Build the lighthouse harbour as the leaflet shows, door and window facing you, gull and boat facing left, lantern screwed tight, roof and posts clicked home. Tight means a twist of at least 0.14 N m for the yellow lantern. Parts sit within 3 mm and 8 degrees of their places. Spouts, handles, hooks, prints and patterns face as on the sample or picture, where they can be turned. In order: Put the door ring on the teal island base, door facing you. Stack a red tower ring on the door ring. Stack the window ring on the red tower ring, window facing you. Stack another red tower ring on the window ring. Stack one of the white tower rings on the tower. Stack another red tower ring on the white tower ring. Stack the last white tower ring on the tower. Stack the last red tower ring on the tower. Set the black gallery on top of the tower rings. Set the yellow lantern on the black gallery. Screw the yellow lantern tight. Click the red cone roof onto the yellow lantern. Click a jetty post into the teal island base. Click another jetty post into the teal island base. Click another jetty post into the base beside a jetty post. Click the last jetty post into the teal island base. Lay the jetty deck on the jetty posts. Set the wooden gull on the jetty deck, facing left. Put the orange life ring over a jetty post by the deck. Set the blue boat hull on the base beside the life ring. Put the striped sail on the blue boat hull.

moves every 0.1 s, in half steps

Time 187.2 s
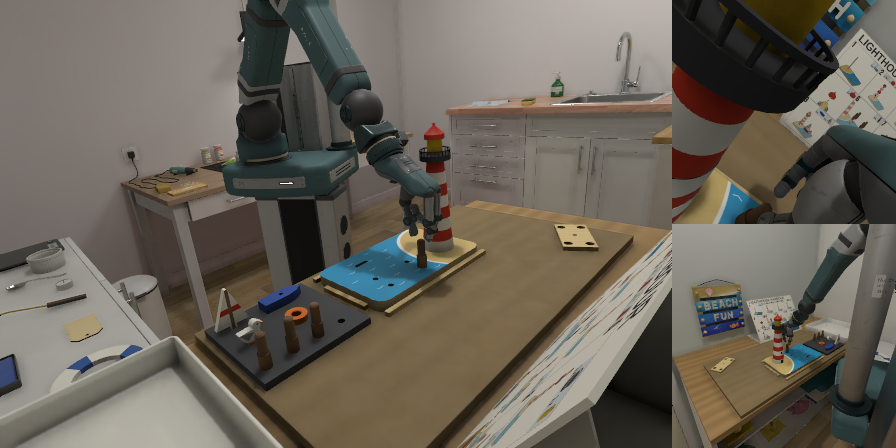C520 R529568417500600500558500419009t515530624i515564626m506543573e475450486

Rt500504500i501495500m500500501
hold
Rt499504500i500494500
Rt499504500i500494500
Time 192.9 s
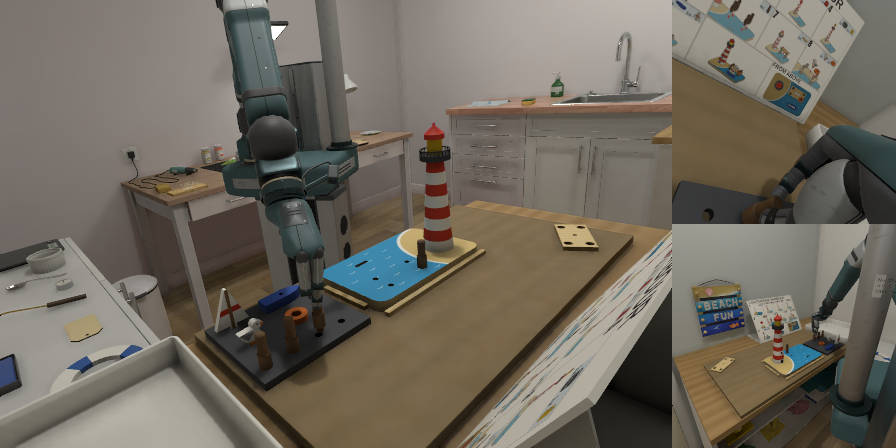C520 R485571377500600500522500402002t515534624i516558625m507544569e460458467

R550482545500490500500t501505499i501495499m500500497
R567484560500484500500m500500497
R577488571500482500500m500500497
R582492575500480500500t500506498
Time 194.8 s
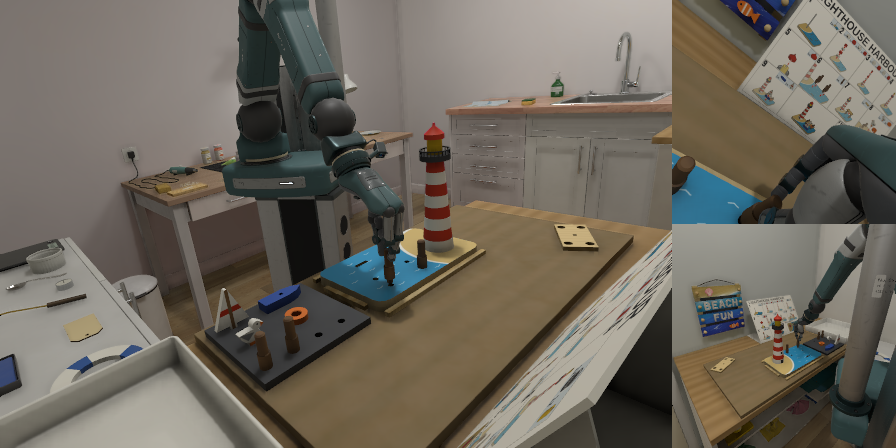C520 R513569403501600499545498411003t516534624i516558626m507545564e470451480

R500512500498500499500
R500512500
R499512502
R500508500
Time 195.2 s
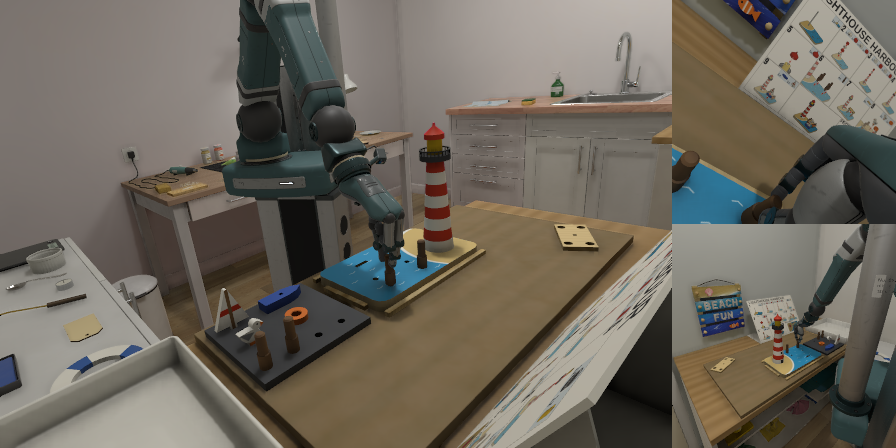C520 R513572403501600498545498411003t516534624i516558626m507545564e470452478

hold
hold
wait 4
R500502500
hold
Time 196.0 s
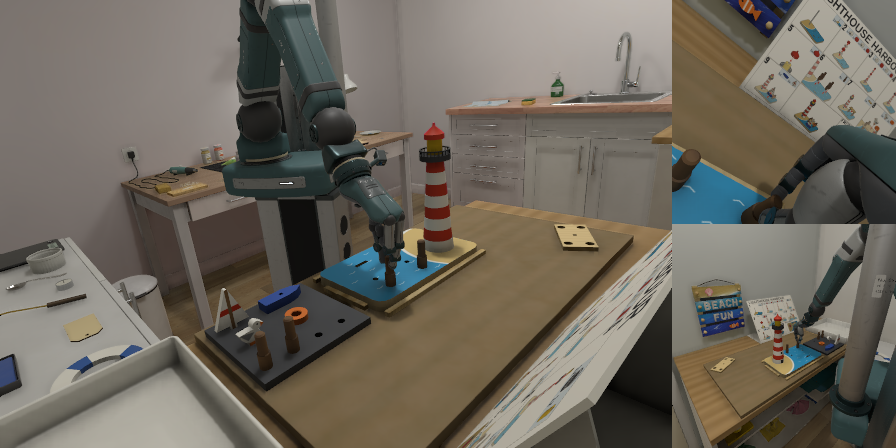C520 R513572403501600498545498411003t516534624i516558626m507545564e471453478

hold
Rt500505499i500496499
Rt500502500i500498500
Rt500499500i500501500
Rt500496500i500503500
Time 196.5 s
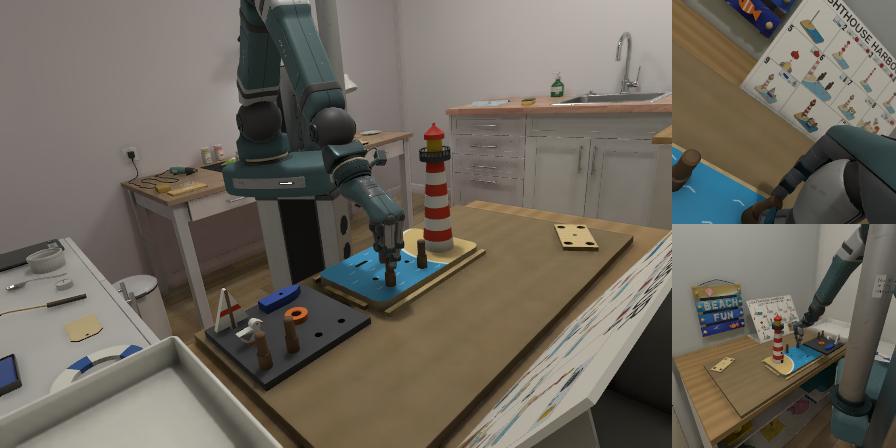C520 R513572403501600498545498411004t515533625i516559626m507545564e471453478

Rt500495500i500505500
hold
Rt500499500i499504500m500498503
Rm500499503
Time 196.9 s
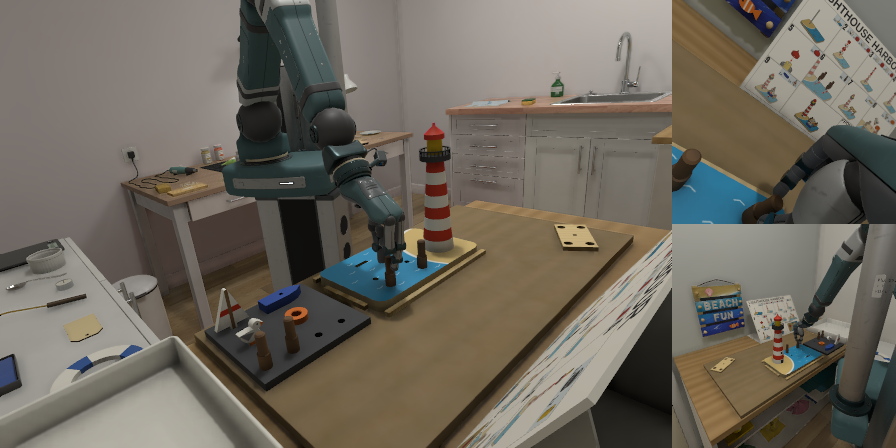C520 R513573403501600498545498411010t515529624i516564626m507544565e471453478

Ri500501499m500497505
Rm500498504
R500498500m500499504
R500490500502500501500
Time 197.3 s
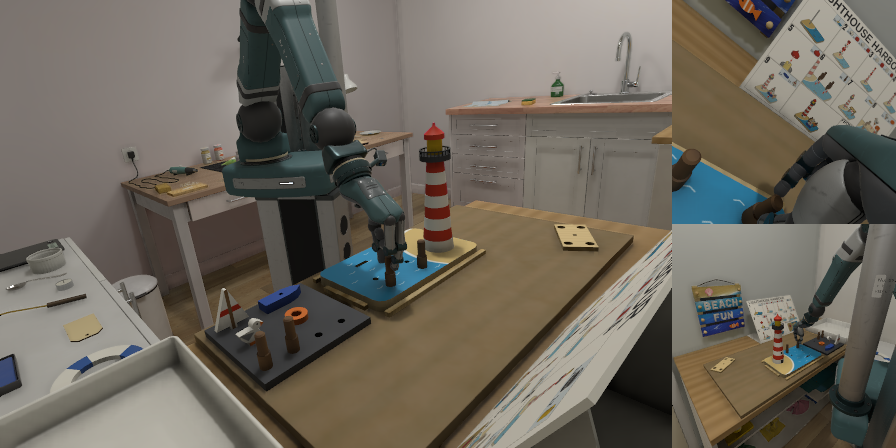C520 R513573403501600498545498411009t515529624i516565625m507542571e471453478

R502480501
R502478501502500501500m499501502
R502480501504500502500
hold
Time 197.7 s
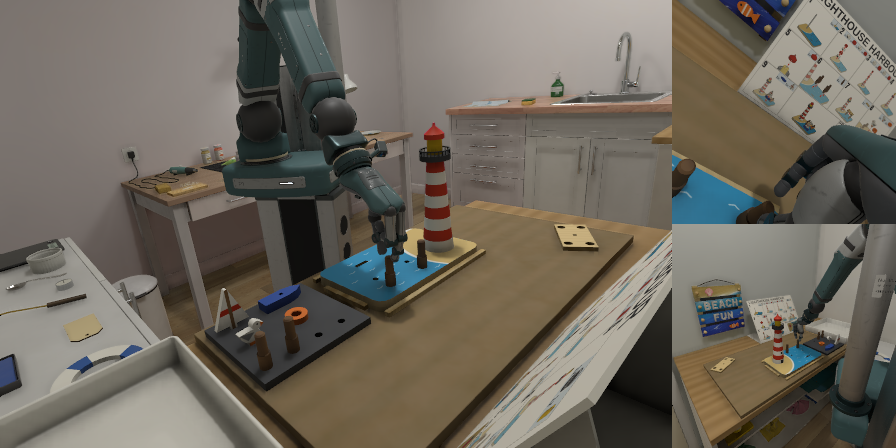C520 R513568403500600500545500411010t515529624i516565625m506543573e470451480

R500496500m500501501
Rm500501501
Rt500505500i500496500
hold
Rt500505500i500496500
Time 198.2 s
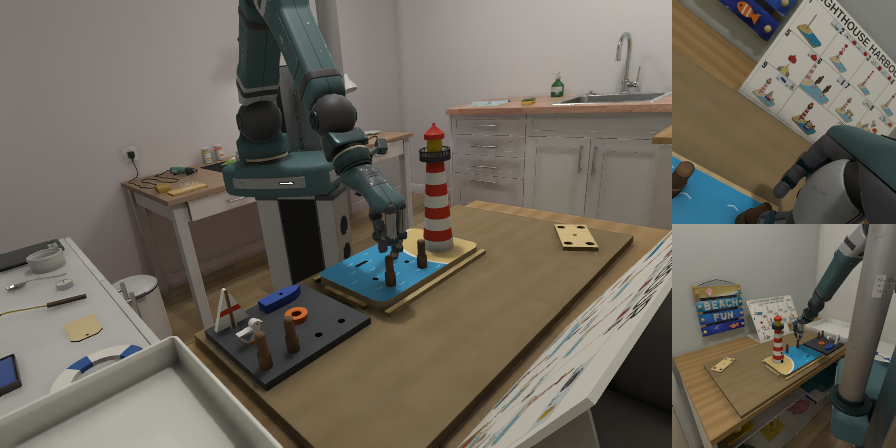C520 R513568403500600500545500411006t515532624i516562625m506544574e470451480

Rt500505500i500496500
Rt500504500i500496500
Rt499504500i500496500
Rt499505500i500496500
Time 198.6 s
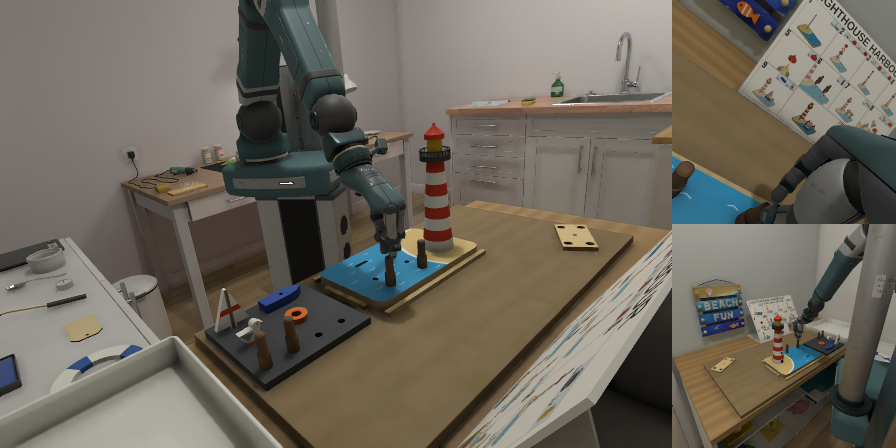C520 R513568403500600500545500411000t515537625i516558625m506544574e470451480

Rt500505500i501496500
Rt500505500i500495500
Rt500503500i500495500
R500502500t500504499i500497499
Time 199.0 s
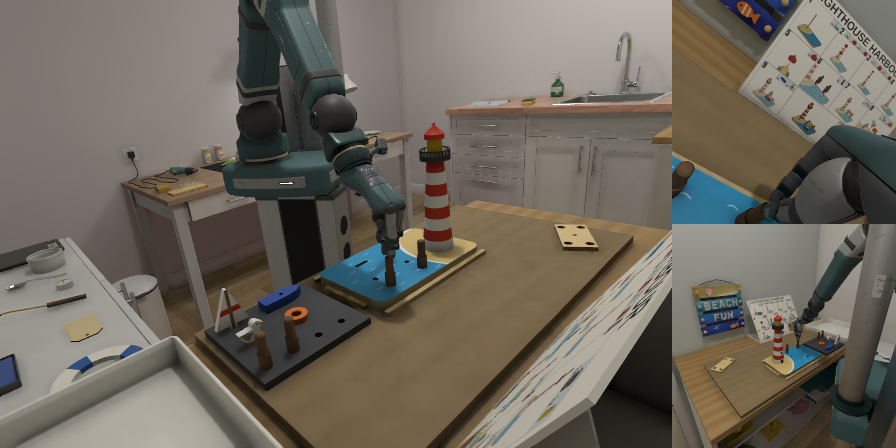C520 R513568403500600500545500411000t515542625i516554626m506544574e470451480

R500510500t501506498i501495498m500500498
R500514500t501505498m500500497
R500518500
R500524500t500503499i500499500m500500499
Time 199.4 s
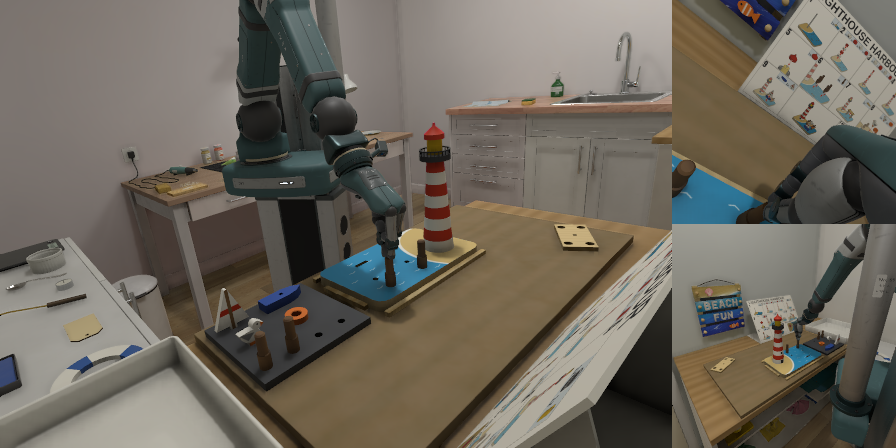C520 R514569403500600500545500411000t515541625i517551626m506544572e470451479

R500528500i500498499m500500501
R500532500t501510497i501492497
Rt502515496i502488495m500500497
hold
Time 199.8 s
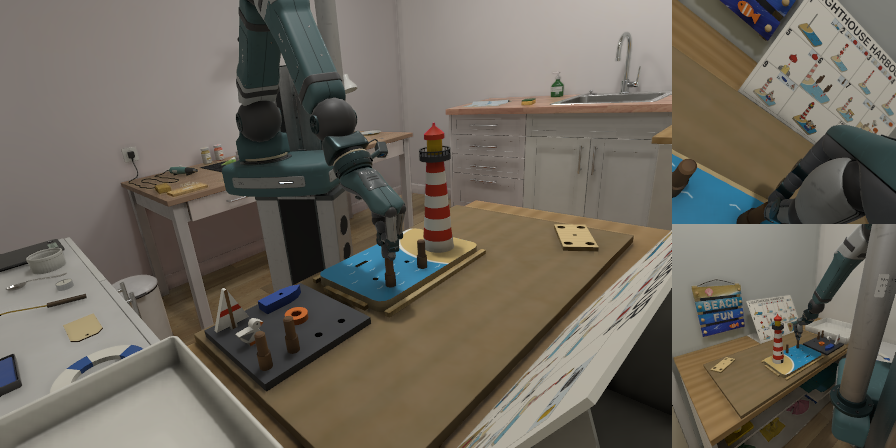C520 R514569403501600499545499411000t514542624i516552626m506544572e470452479

Ri502488496
Rt502514496m500500497
R499520497m500500497
R499498497m500500497
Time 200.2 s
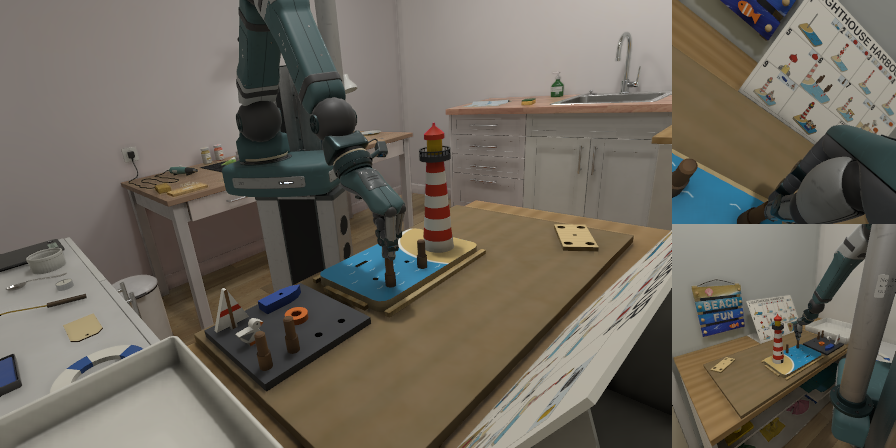C520 R513569403500600500545500411000t514543625i516553626m506544567e470452479

R489486491501506498500m500500497
R471480478503516495500t501504498i501494498m500501499
R453480467504526491500t502502498i501496498
R444484459503530488500t501496499i500502500m500500504
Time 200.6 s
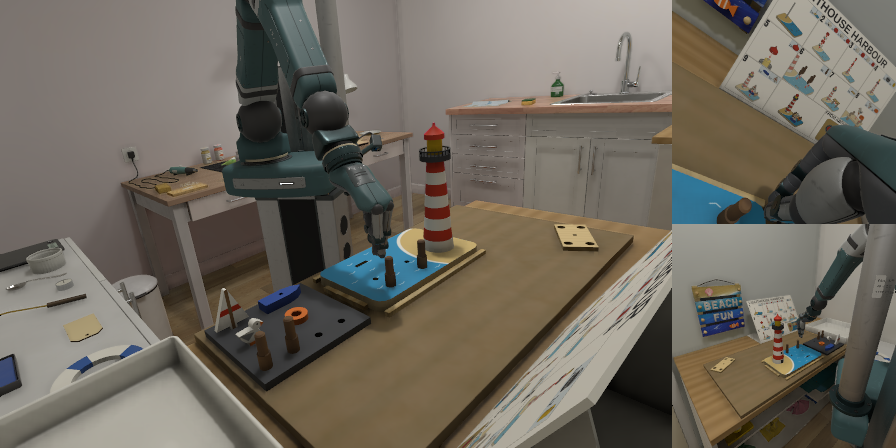C520 R508566399504600502535500406000t514542625i516553626m506545565e467450480

R439488456503532488500t501489500i499510500m500500506
R434490456502534486500t500487500i498512500m500500504
R433492454502534486500t500490500m500500502
R433498454501534487500i499505500m500500502
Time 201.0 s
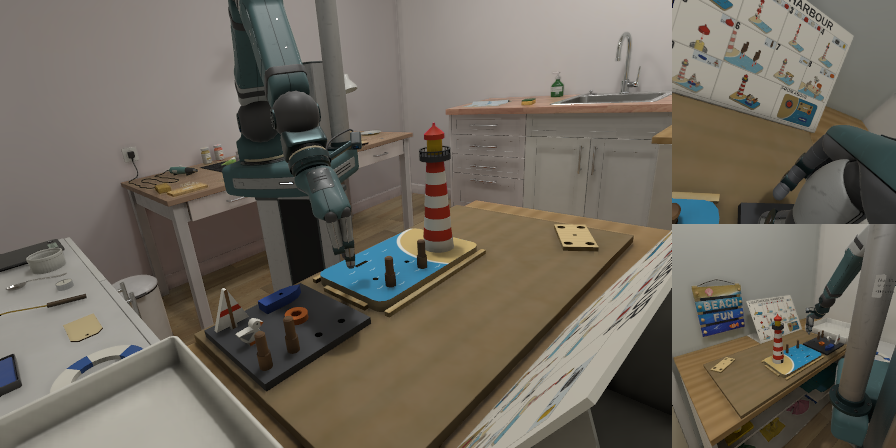C520 R495563389515599502510500401009t515530625i515563626m506544570e462451477

R433504454500532487500m500500502
R431506453498532486500m500500502
R429512454498534486500m500500502
R427516453498532486500
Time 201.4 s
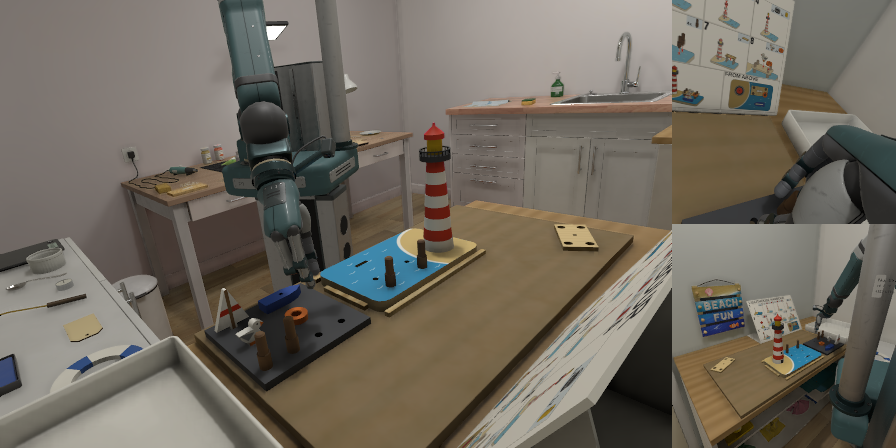C520 R482565379526597497485500401011t515529624i515565626m506544573e457453472

R432516456497528488500
R443514465496524489500m500499501
R463510476497516492500
R483504490
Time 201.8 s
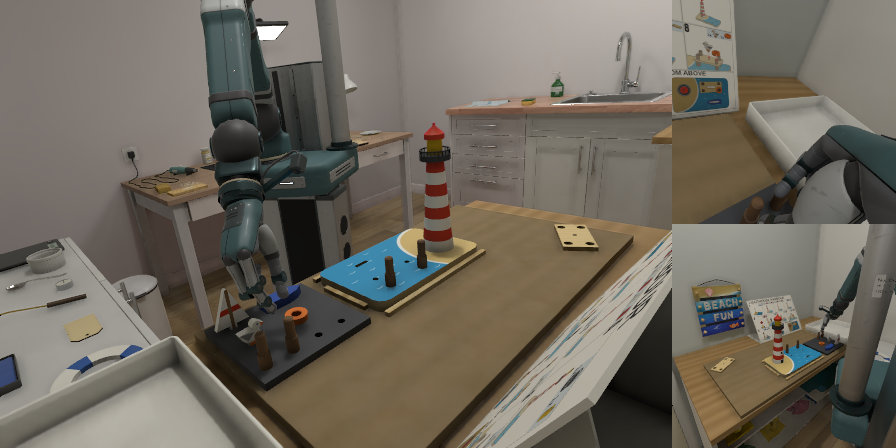C520 R471567371532594490468500405011t515529624i515565626m506543574e453457468

hold
hold
R497500501
hold
R501502498
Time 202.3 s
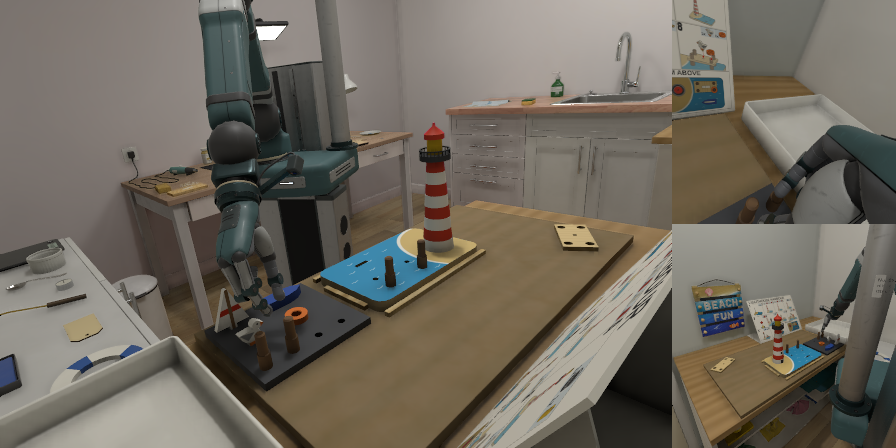C520 R470568371532594489468500405011t515529624i515565626m506543574e453457467

R514514493500498500500
R524526487500496500500
R520532490
R511532496
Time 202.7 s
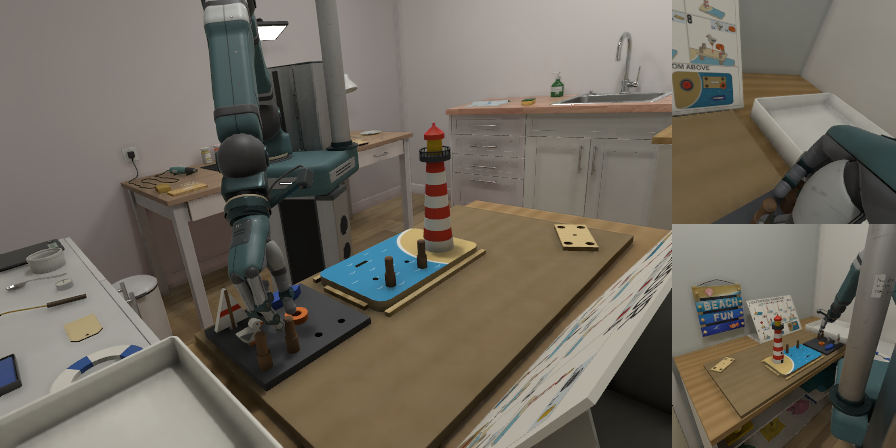C520 R474573369533594490470500405011t515529624i515565626m506543574e455461464

R504518500
R502506501
hold
R500500500t500505500i501494500
hold
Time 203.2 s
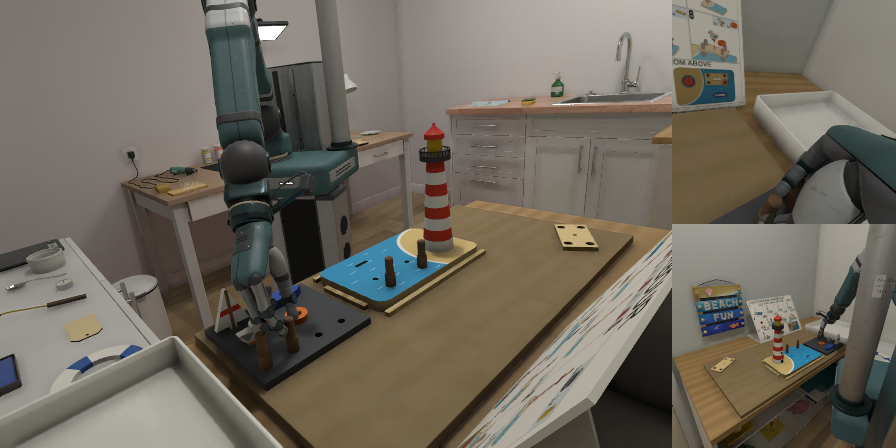C520 R474575369533594490470500405009t515529624i515564626m506543574e455462462

Rt500505500i501493500
Rt500505500i501493500
Rt500501499i500498499
Rt501505498i501494497m500500499
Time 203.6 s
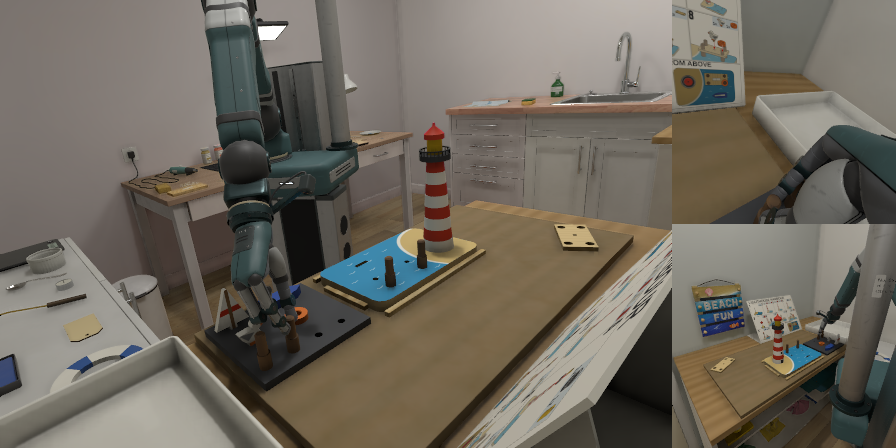C520 R474575369533594490470500405003t515533625i516558626m506543574e455462462

Rt501511496i501489495m500500497
Rt501514496i502487496
R500498500i502488496m500500497
R501486503m500500497
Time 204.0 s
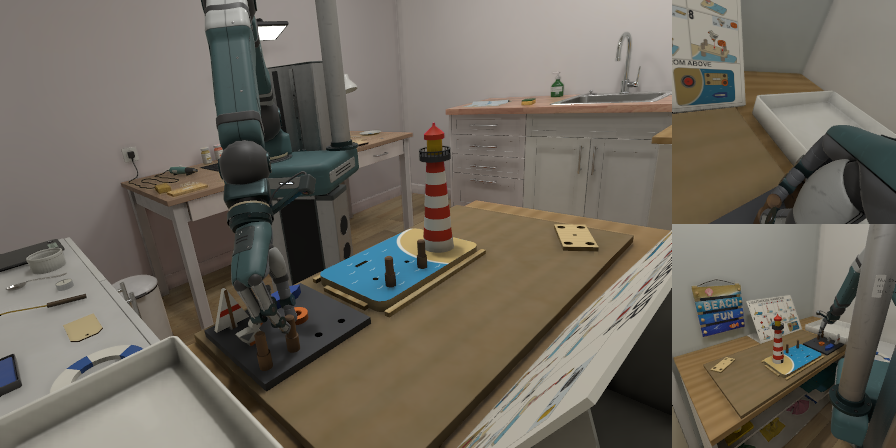C520 R474575369533594490470500405001t515534624i516557625m506543571e455462462

R506474507500498500500m500500497
R522474528500494500500m500500497
R539480549500492500500
R555484567500488500500m500500497
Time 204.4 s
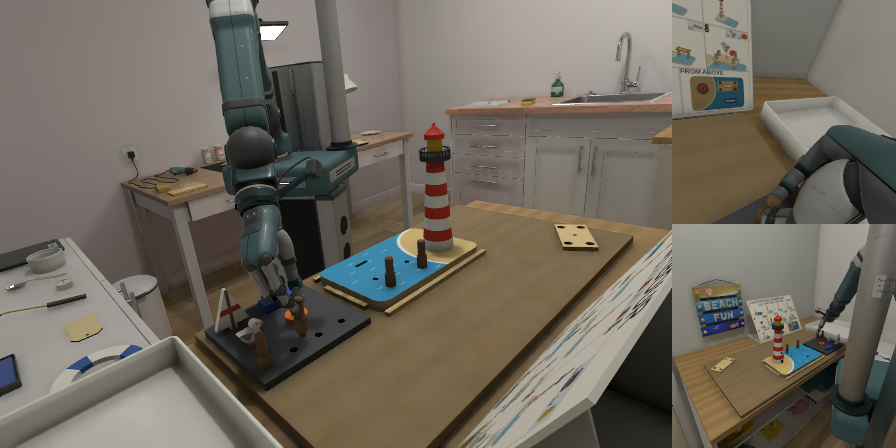C520 R479570375533594491473500404001t515534624i516557625m506544568e456457468

R565484578500484500500
R569484585500482500500m500500497
R570484583500482500500
R572484584502482501500
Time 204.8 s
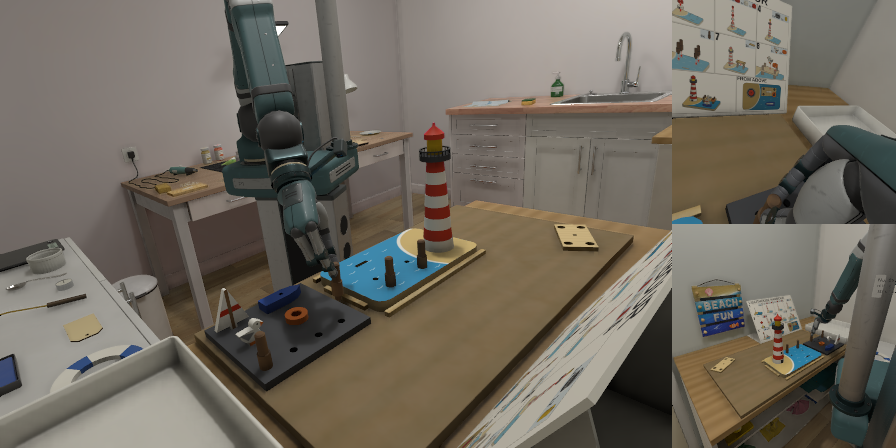C520 R492566392533594494485499401001t515534624i516557625m507544565e460450478

R573484584503480499500m500501498
R573488584501480498500
R575492585501478498500
R578504580500478500500
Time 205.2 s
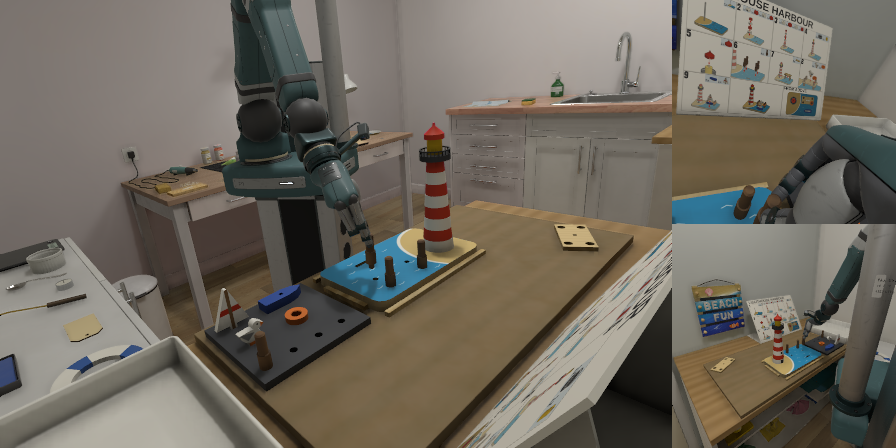C520 R507564410534594500500500400002t515534624i516557625m507545563e464445488

R578518574500478500500
R568528558502480501500
R553528542502486501500
R531516523501492498500
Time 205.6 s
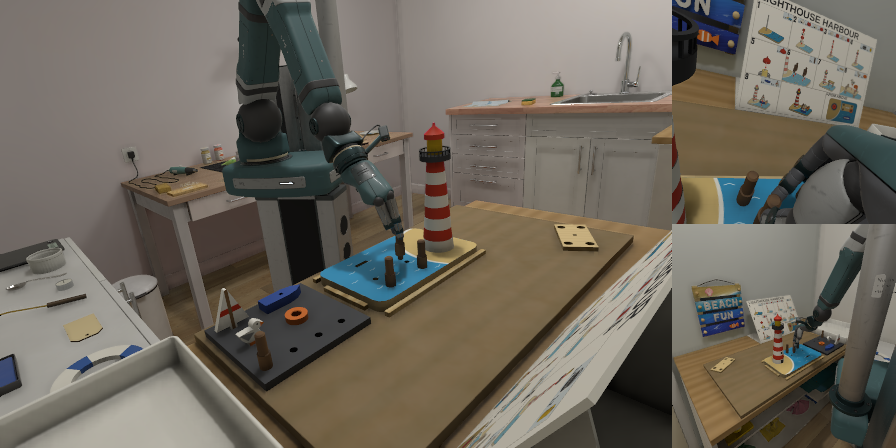C520 R521569423533594505514500401002t515534624i516557625m507545563e470446489

hold
hold
hold
R503502497503502499500
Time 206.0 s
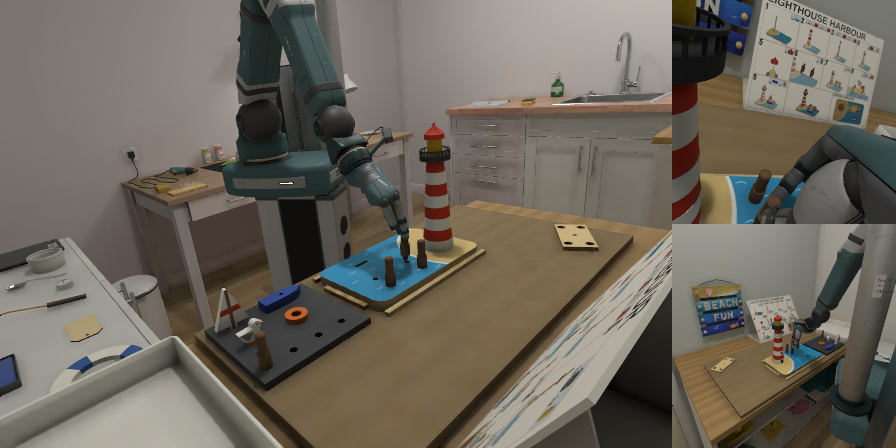C520 R522569424534594505516500401002t515534624i516557625m507545563e471447488

R502506496505506498500
R501510498
R501512498501502498500
R500512500
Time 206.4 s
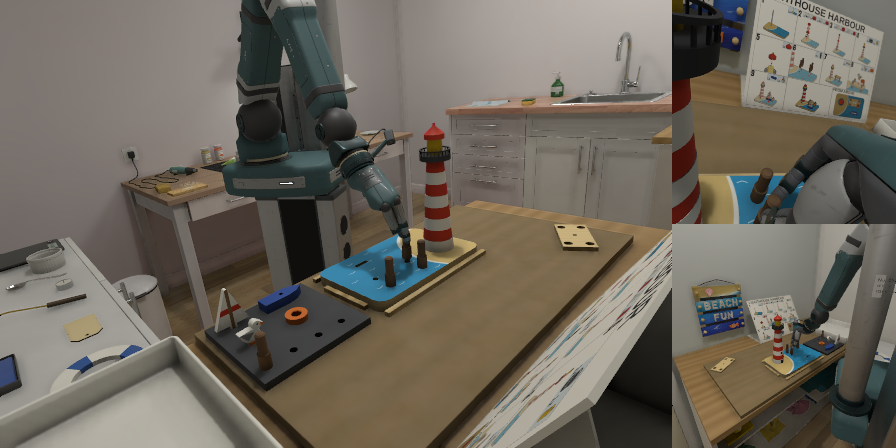C520 R523571423535593506513502401002t515534624i516557625m507545563e472448487

R500512500
hold
hold
hold
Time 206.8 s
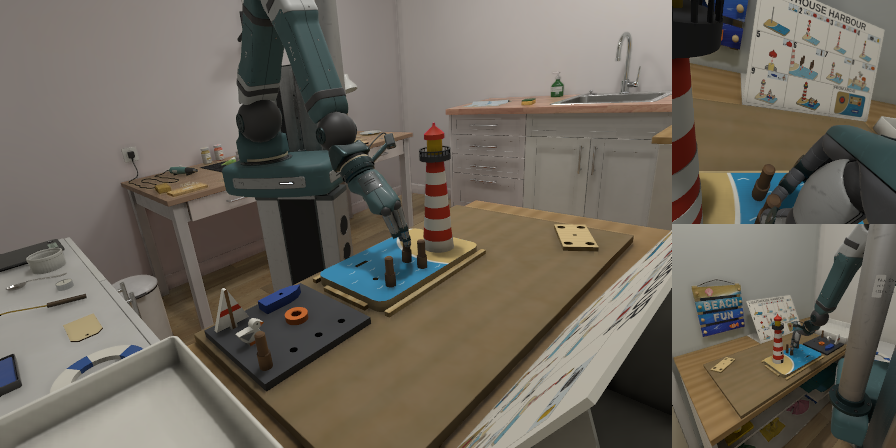C520 R523573423535593506513502401002t515534624i516557625m507545563e472449486

Rt502509497i502491497
Rt500503499i500497499
Rt500499500i500501500
Rt500497500i500503500
Rt500495500i500505500
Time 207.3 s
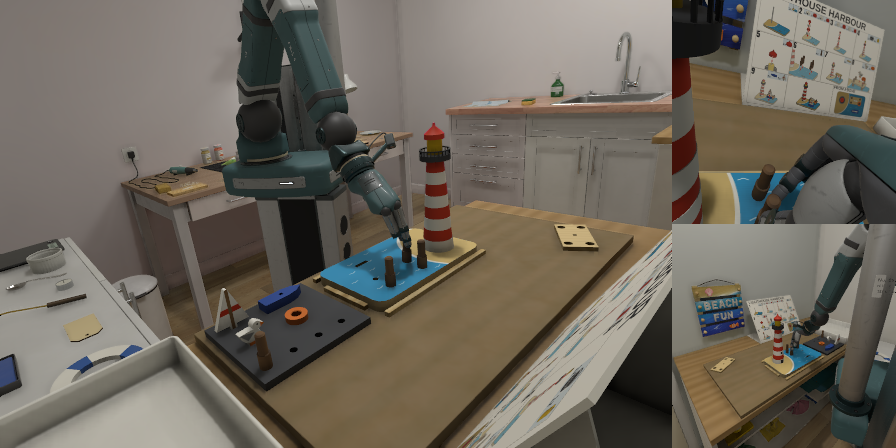C520 R523573423535593506513502401006t515532624i516560626m507545563e472449486

Rt500495500i499506500m500499505
Rt500498500m500499504
Ri499502500m500499507
R500500500499498502500
